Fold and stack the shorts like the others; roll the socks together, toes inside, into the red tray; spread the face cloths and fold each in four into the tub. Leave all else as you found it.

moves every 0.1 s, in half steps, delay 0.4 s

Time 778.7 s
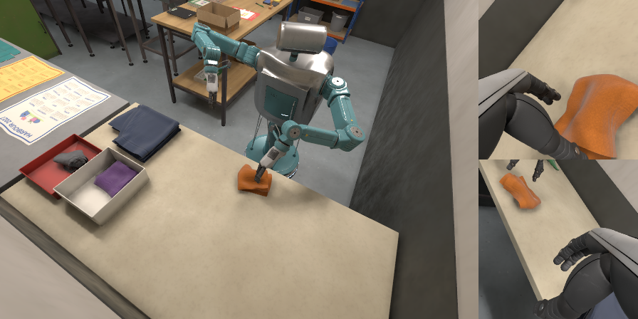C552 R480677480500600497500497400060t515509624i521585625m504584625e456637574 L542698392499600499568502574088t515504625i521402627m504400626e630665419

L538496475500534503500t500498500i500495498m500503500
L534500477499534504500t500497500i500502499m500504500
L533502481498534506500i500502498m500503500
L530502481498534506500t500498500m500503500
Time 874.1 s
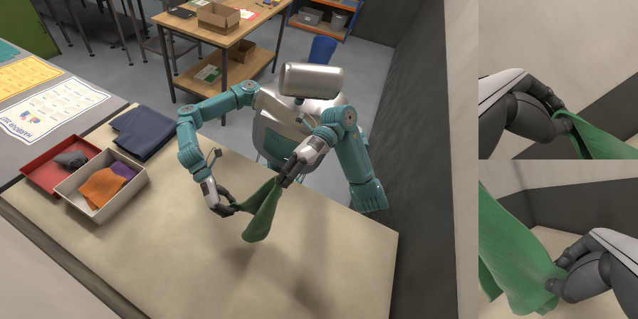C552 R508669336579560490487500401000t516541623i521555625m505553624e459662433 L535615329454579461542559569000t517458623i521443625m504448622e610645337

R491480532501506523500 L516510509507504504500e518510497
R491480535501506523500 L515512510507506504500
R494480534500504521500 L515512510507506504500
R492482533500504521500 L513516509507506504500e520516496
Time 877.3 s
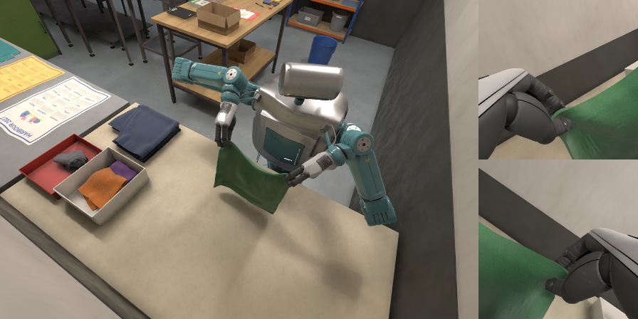C552 R498643381504592461458466416000t515541623i521555625m505554624e452629465 L550644349447585503561535571000t517459623i521444625m504448622e629666336

hold
hold
hold
hold
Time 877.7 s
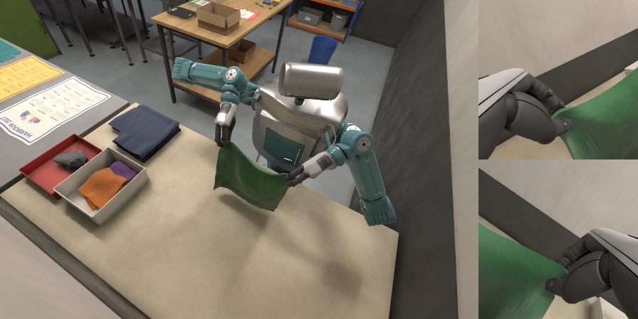C552 R498643381504592461458466416000t515541623i521555625m505554624e452629465 L549644349447585503561535571000t517459623i521444625m504448622e629666336

hold
hold
hold
hold
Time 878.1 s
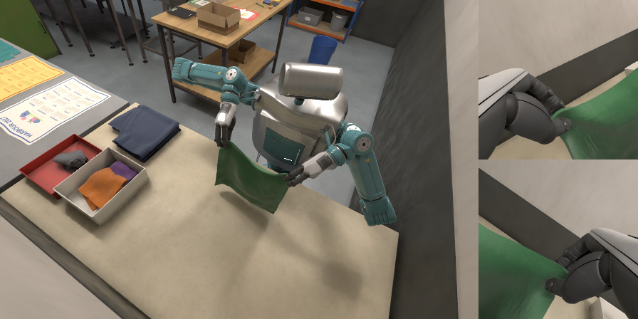C552 R498643381504592461458466416000t515541623i521555625m505554624e452629465 L549644349447585503561535571000t517459623i521444625m504448622e629666336

hold
hold
hold
hold
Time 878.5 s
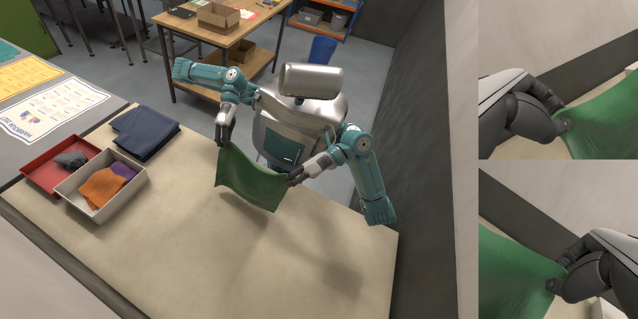C552 R498643381504592461458466416000t515541623i521555625m505554624e452629465 L549644349447585503561535571000t517459623i521444625m504448622e629666336

hold
hold
hold
hold
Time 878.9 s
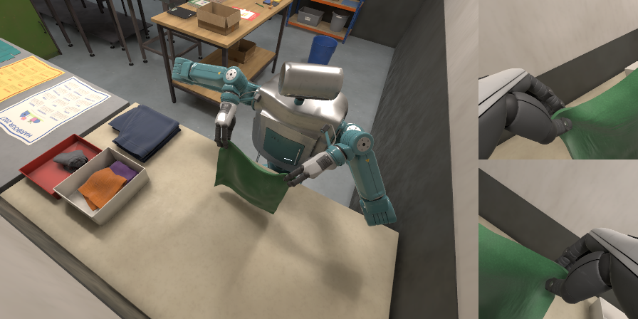C552 R498643381504592461458466416000t515541623i521555625m505554624e452629465 L549644349447585503561535571000t517459623i521444625m504448622e629666336

hold
hold
hold
hold
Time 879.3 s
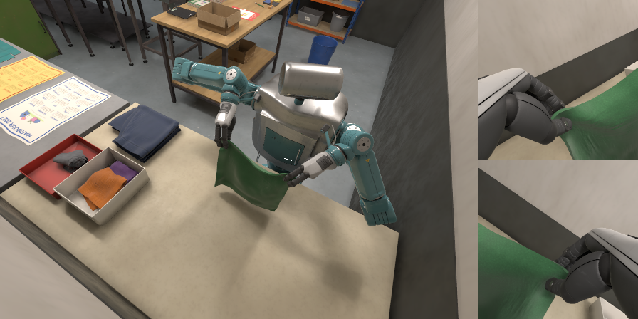C552 R498643381504592461458466416000t515541623i521555625m505554624e452629465 L549644349447585503561535571000t517459623i521444625m504448622e629666336

R504502504 L503502503e507494501
R506506508503502500500e503490503 L505506507501496496500e511484499
R508514509507504501500 L505514510499492489500e513470498
R505522507510506501500 L503520505500490482500e507460498
R494530489514506499500 L491526489502490480500e501464499
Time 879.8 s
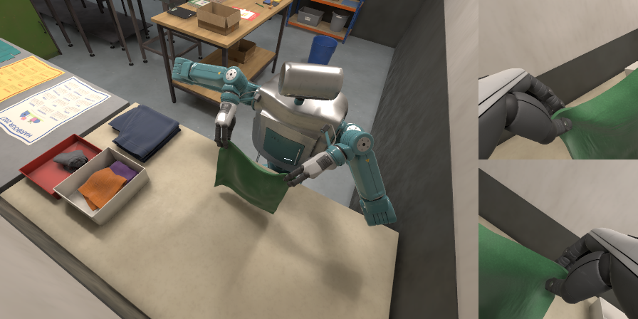C552 R498643381504592461458466416000t515541623i521555625m505554624e452629465 L549644349447585503561535571000t517459623i521444625m504448622e629666336

R481530470515506498500 L480528471503492481500e490480499
R475526459514504499500 L474526460505494483500
R473520458511504499500 L472520456505496486500
R472520456510504498500 L472518456504496490500
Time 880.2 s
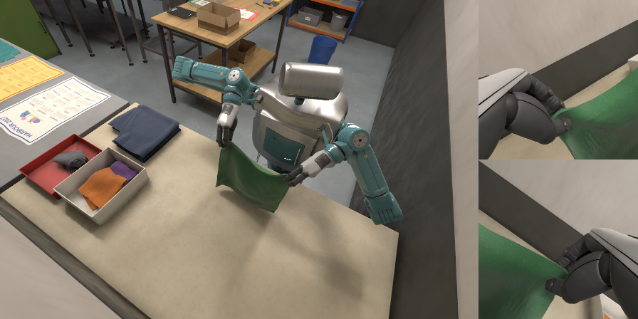C552 R499647383502594466455471415000t515541623i521555625m505554624e453627464 L550647350455589501560529575000t517459623i521444625m504448622e631659335

R472520456507502498500 L473520458502498491500
R475524459507502498500 L474524460502498491500
R475528462507502498500 L475528462502498494500
R477532463505500497500 L478532464502498494500
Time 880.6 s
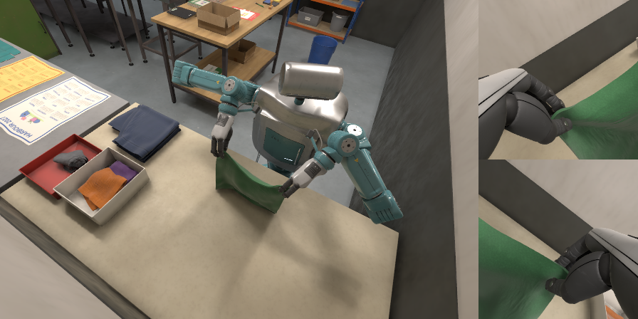C552 R495652376502597475453479414000t515541623i521555625m505554624e453628459 L546652343465594502559521578000t517459623i521444625m504448622e628658335

R477534466504500498500 L480536466502498494500
R480536469504502498500 L478538467502498494500
R480538469504502498500e502514483 L480538469503500497500
R480540469504500498500e502512486 L480538469503500497500
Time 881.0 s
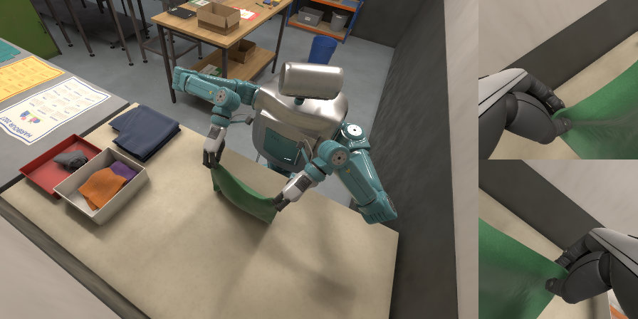C552 R489657368504598481451485414000t515541623i521555625m505554624e454631453 L541657334471596503559515579000t517459623i521444625m504448622e624660335

R480540469504500498500 L480540469501498496500
R481538470504500498500 L480538471501498496500
R480540471504502498500 L481540470504500496500
R478540470504502498500 L480540469503500497500t500483493
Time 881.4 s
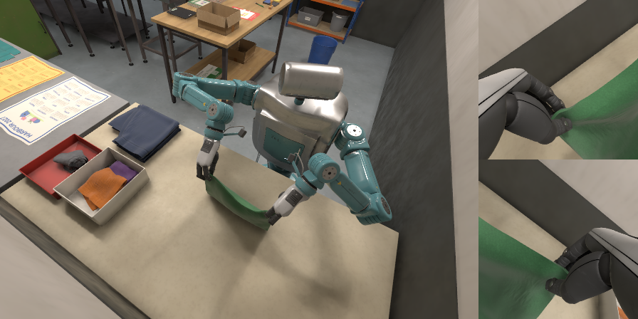C552 R484666360505599485450490414000t515541623i521555625m505554624e454636448 L536666326475597506559510580000t517459623i521444625m504448622e622665335

R481540470504500498500 L481540470501498496500
R481538470504500498500 L481540470501498496500
R480538469504502498500 L480538469502500494500
R480540469504502498500 L480538469504500496500
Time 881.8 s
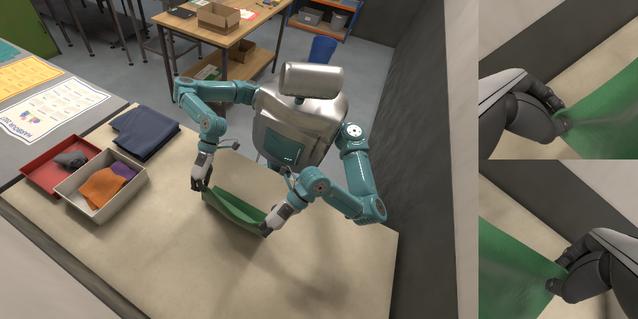C552 R480673354507599488450493414000t515541623i521555625m505554624e454638445 L532673321478597507559507581000t517459623i521444625m504448622e620667336

R480538469504500498500 L480538469504498496500
R480538469507500498500 L480538469502498494500
R480538469507500498500 L480538469502500494500
R480540469504502498500e515512471 L480538469504500496500
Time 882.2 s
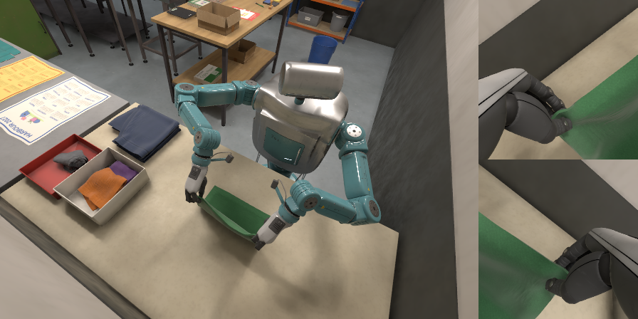C552 R476682347508599492449497414000t515541623i521555625m505554624e456644439 L527683314482598509559503581000t517459623i521444625m504447623e615670336

R480540469504502498500 L480538469504500496500
R480538469505500497500 L480538469502500494500
R480538469505500497500 L480536469502500494500
R480538469505500497500 L480538469502498494500
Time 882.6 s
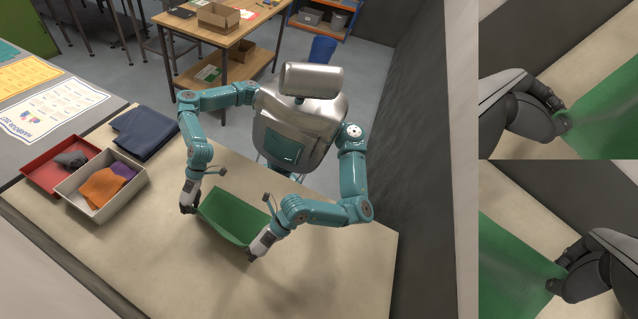C552 R471691340510599497449502414000t515541623i521555625m505554624e459647433 L523691307486598512558498581000t517459623i521444625m504447623e609671337

R480540469506502500500 L480538469504498496500
R480540469506502500500 L480538469504500496500
R480538469504500498500 L480538469502500494500
R483536471504500498500 L481534473502498494500
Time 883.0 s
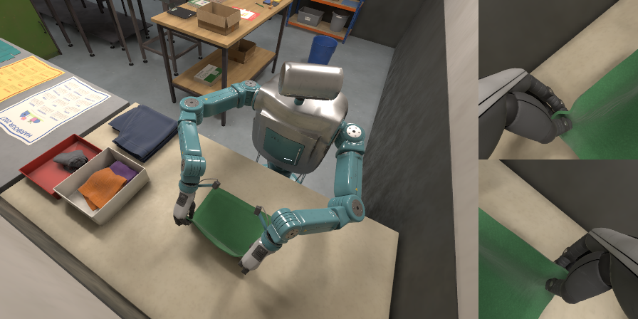C552 R467699334512599501449507415000t515541623i521555625m505554624e464652426 L519699300490598515558493581000t517459623i521444625m504447623e602671339

R484530475504500498500 L484530475501498496500
R489522482504500498500 L489520482501500499500
R494512489 L495514490501500499500
R496506496 L498506496
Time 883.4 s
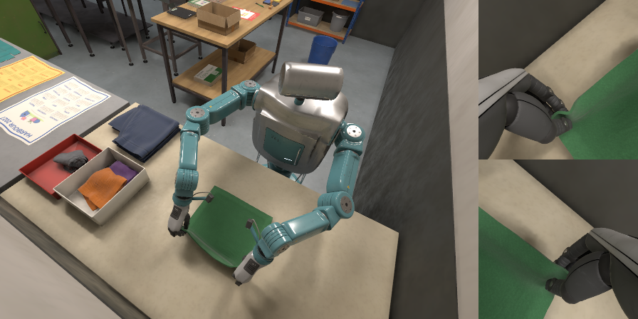C552 R463706328513599505448511415000t515541623i521555625m505554624e470656420 L515707295494598518557489581000t517459623i521444625m504447623e594670342

R499502499
hold
hold
hold
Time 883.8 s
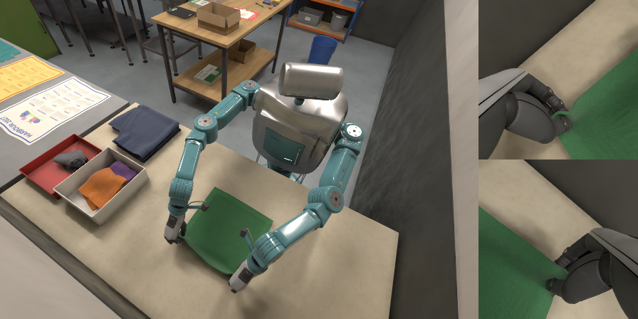C552 R461711324515599508449514415000t515541623i521555625m505554624e478659413 L513711291496598520557486581000t517459623i521444625m504447623e586667345

hold
R499494501499502501500 L500494500497500500500
R500488503497502503500 L500488500496500502500
R502476504493502505500 L502476504495500503500
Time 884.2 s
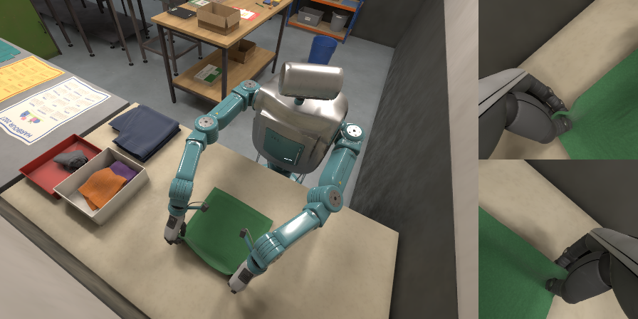C552 R461712324515599507448514415000t515541623i521555625m505554624e478659413 L513712291496598519556486581000t517459623i521444625m504447623e586667345

R505468507490504505500 L505468507492500506500
R508458512488506508500 L508460512489500509500e548504479
R511456518488504508500 L511458518488500508500
R514460526488502508500e459468544 L516460527488500508500
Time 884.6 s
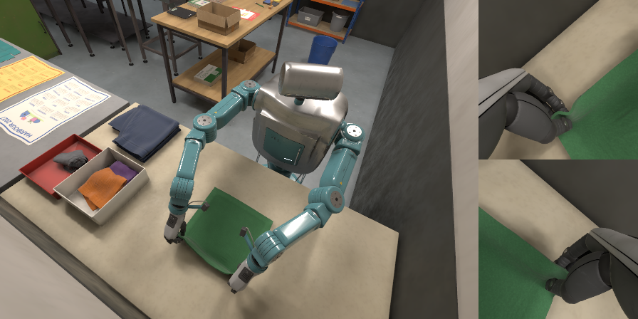C552 R461710325513599506447512416000t515541623i521555625m505554624e476658414 L513710291495598517556488582000t517459623i521444625m504447623e587668345

R516468533488500508500 L519468533488500508500
R521472537488500508500 L522472536489500509500
R525474538489500506500 L524474540491500508500
R524480540492500506500 L524478542492500506500i499513495
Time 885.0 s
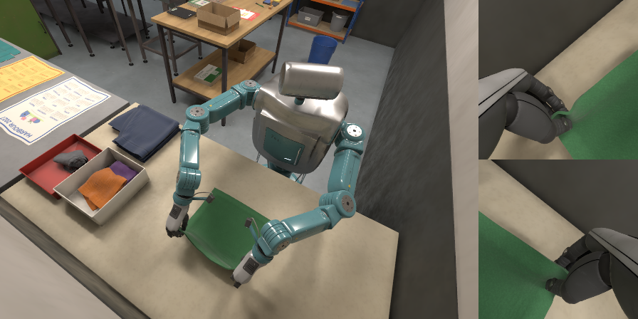C552 R462701327508600496444501417000t515541623i521555625m505554624e468654421 L514701294490599509557499582000t517458623i521444625m504447623e596669341

R524482540492500506500 L524482542492502506500
R525486541490500505500 L524486542491502508500
R525490541489500506500 L525490544489500506500
R524498542491500508500e482498532 L525500544489500506500
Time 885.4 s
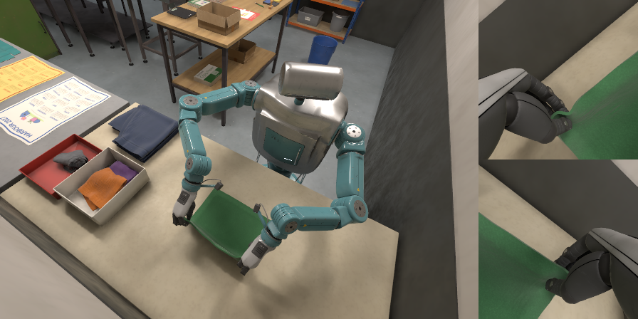C552 R467696335502599488444491417000t515541623i521555625m505554624e460649431 L519695301484599500556509582000t517458623i521443625m504447623e608672338

R524506542491500508500e483498531 L525506544491500508500e540512500
R524514542491500508500e486506528 L525512544491500508500
R524518540489498506500e487512526 L524516542492500506500
R524522540490500505500 L524522542490500505500m501502499
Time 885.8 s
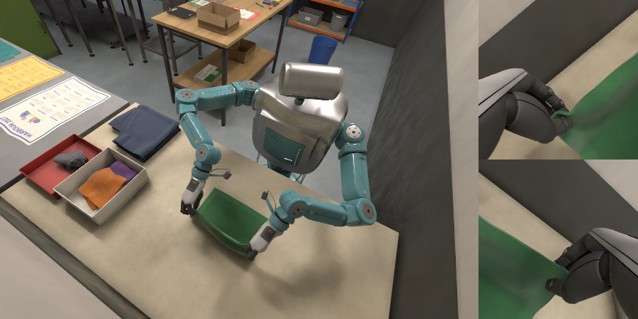C552 R472693344496598479445480419000t515542623i521555625m505554624e455648440 L525693311478597492556520581000t517458623i522443625m504447623e619676337

R522524538492500506500 L524524540490500505500
R522524538491500508500 L522524538489500506500
R521524540491500508500 L523524537491500508500
R522526538492500506500 L524526540492502506500
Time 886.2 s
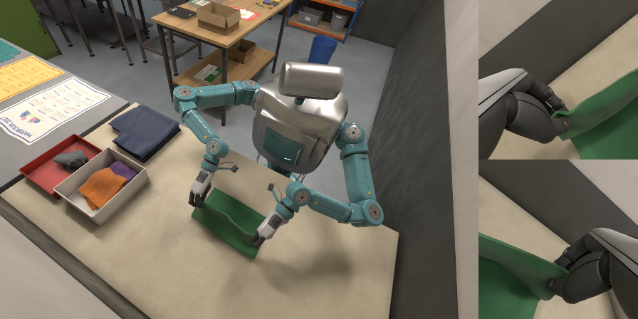C552 R476695352492596472447472420000t515542623i521555625m505554624e453649445 L529695319473595486554527579000t517458623i522443625m504447623e625678338

R522526536493500505500 L524526540493502505500
R520528534493500505500e496516507 L522528538493500505500
R519530536493500505500 L522530536493500505500
R520530534493500505500 L520530534493500505500
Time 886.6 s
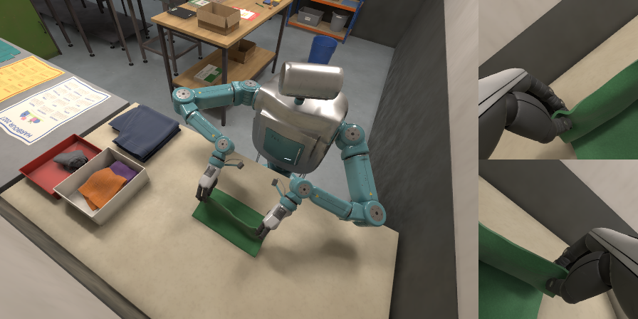C552 R481700360487593465448464423000t515542623i521555625m505554624e451654449 L534700327468592478553536577000t517458623i522443625m505447623e631684340

R519532533495500503500i499486494 L519532533495500503500
R517530529495500503500 L516530530495500503500e515518513
R513526525496500504500 L514526526495500503500e513514512
R509518516497500503500 L511518518496500502500
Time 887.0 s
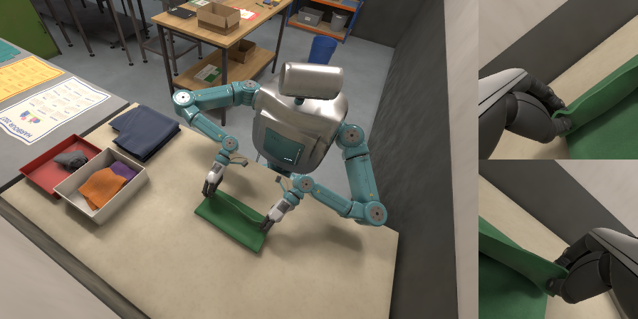C552 R485706367484590460449458425000t515542623i521555625m505554624e450658451 L539706335465590474552542575000t517458623i522443625m505447623e637689344

R506512511499500501500 L506512511
hold
R501502501 L501502501500500500500
hold
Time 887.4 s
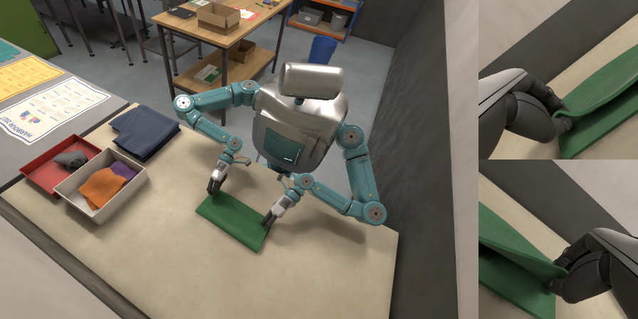C552 R489712373481588457451453426000t515542623i522555625m505554624e450665451 L542712341462588470550547573000t517458623i522443625m505447623e641694347

hold
R503500503501500499500 L502500504501500499500
R505502507503498497500 L503502508503500497500i498513495
R506500508504498496500t501511496i499491496m500498499 L505500510505500497500t499490496i498509497m500499500
R505500507507500495500t500501500i499498499m500502501 L505500510507500495500t498500500i499503499m500496502
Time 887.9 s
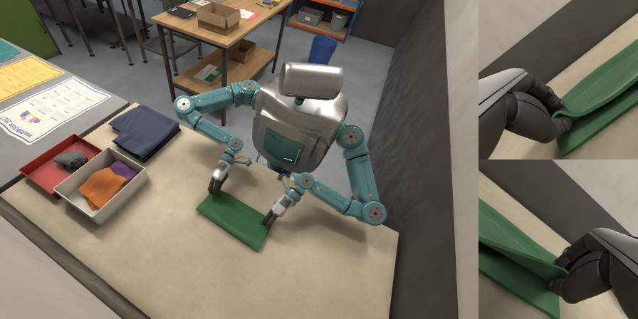C552 R489713374481588457451453427000t515542623i522555625m505554624e450666451 L543713342462587470550547573000t517458623i522443625m505447623e641694348

R505500507507500495500t500490501i499507500m499509501 L505500507508500494500t498511501i500495500m499490502
R503500505508500494500t500492502i499503500m499505501 L503502505508500494500t498509501i500498500m499493502
R502498504511500494500t500486501i500509500m500509500e499484499 L502500504510500495500t499514501i500491500m499490501
R503498503511500494500t500495501i500503500m500502500 L503498503511500494500t500505501i500497501m500498501
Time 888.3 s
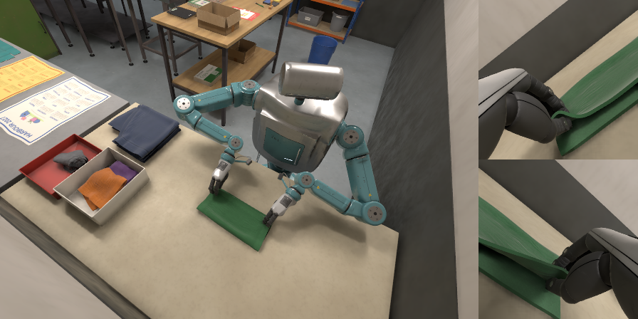C552 R490713375483589458450456425000t515542623i522556625m505554624e450665452 L544713343464589472551544574000t517458623i521442625m505447623e641694347

R504500504512500492500t500492500i500507500m500507500 L503498503512500492500t500507500i500493500m500493500
R503500505512500492500t500498500i500502500m500502500 L502498504512500492500t500503500i500498500m500498500
R502498504512500492500t500492500i500507500m500507500 L502498504511500491500t500510500i500493500m500493500
R502496504512500492500t500496500i500502500m500502500 L503498503511500491500t500503500i500498500m500499500
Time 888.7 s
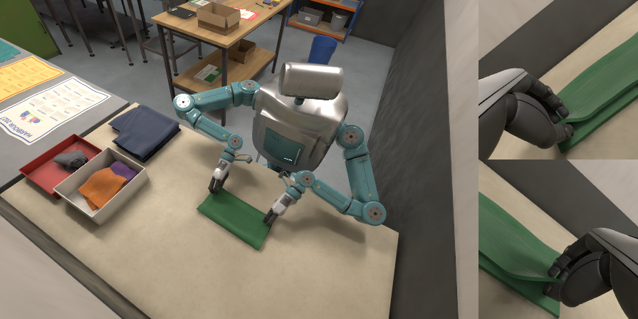C552 R491713376487592464449462423012t515533624i521560625m504561625e450663452 L544713345467592477553538576014t515467624i521439625m504438625e640694347

R502498504509500492500t500491500i500507500m500507500 L503498503509500492500t500506500i500494500m500494500
R504498504508500494500t500498500i500502500m500502500 L503498505510500495500t500501500i500498500m500498500
R504498504507500495500t500494500i500507500m500507500 L503498505510500495500t500507500i500493500m500492500
R503496503507500495500t500499500i500502500m500502500 L503494503508500494500t500502500i500498500m500498500
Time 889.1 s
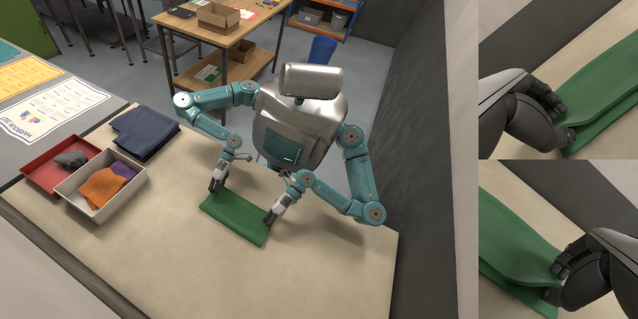C552 R492713377492596472447472420024t515528624i521566625m504567625e449661452 L545713346473595485555528579025t515474624i521433625m504433625e638692345

R502490504508500494500t500493500i500507500m500507500 L502488504507500495500t500507500i500493500m500493500e491484492
R502480504510500495500t500498500i500502500m500502500 L502482504507500495500t500502500i500498500m500499500
R502468504508500497500t500494500i500506500m500506500e500468500 L503470503508500494500t500506500i500494500m500495500
R501462501507500495500 L501462501508500494500
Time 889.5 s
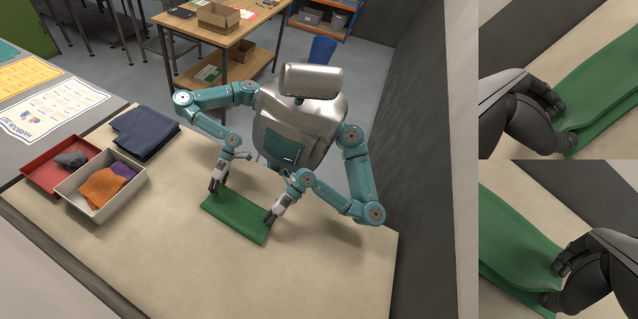C552 R493713379497598479446481418038t515520624i521573625m504573625e449659452 L546713347478597493556519581038t515480624i521427626m504426625e637690344

R500466497505496497500 L500470500i500497500
R497476495503492500500t500499500i500501500m500501500 L499484499
R496476486503486500500 L498486493499500499500m500499500
R500470476504478501500i500499500m500499500 L499480489497502497500i500499500
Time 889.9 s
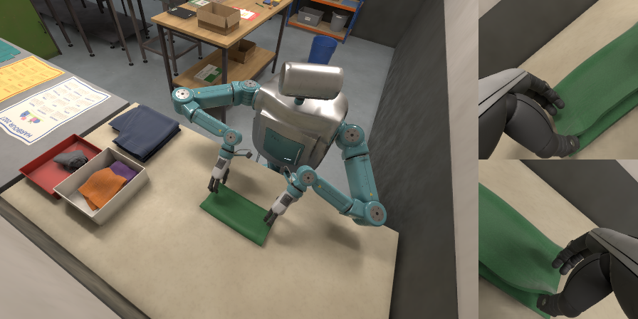C552 R493708380500599485445488417047t515516624i521578625m504578625e449654453 L547708348482598498556512582047t515484624i521422626m504422625e634686342

R504470466506470502500 L500472484497502497500
R509476460504466501500 L503468481497502497500
R511486464503466503500 L503474484497502497500
R510494471501466501500 L503480487
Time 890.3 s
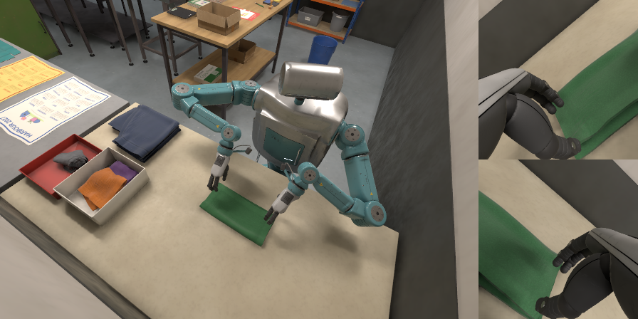C552 R493703378502599487450490414051t515514624i521580625m504580625e449651454 L547704347483599499557511582052t515487624i521420625m504420625e632685341

R510498477501466501500e502496494 L504484490
R511502478500466503500e502494494 L504486490497500500500t500501500m500499500
R513504477500466503500 L502488491
R516502476500466503500 L504488493499502499500
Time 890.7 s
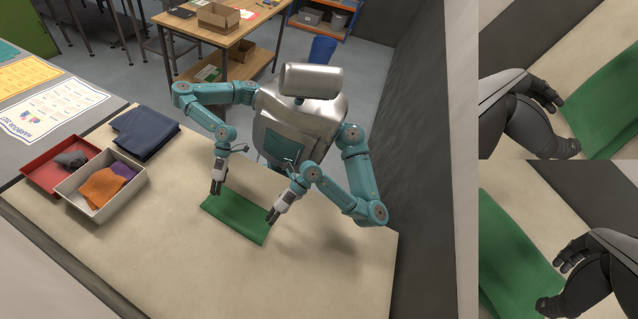C552 R495698371503600492471493404051t515514624i521579625m504580625e450648452 L547698344485599497558511581052t515487624i521419625m504420625e632681339

R517504475501466501500 L504488493
R520504472501466501500 L504488490
R520504472501466501500 L504488490497502500500
R520504475500466503500 L505486491
